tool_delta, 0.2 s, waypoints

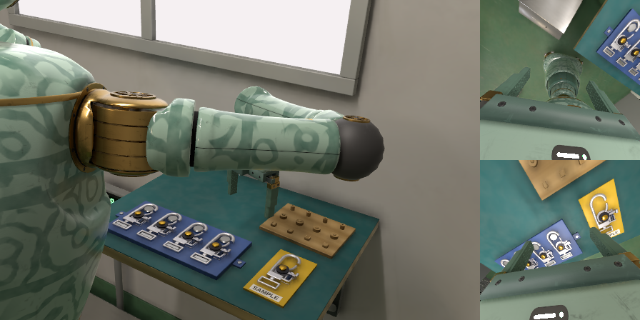R 52 508 886, 0 100 1, 65 0 -76, 110. L -416 430 900, 0 100 0, 98 0 -20, 110. Camera 629, 2 42 91, 100 -6 0

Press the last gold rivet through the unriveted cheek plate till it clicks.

R512502490500500500500 L500500500
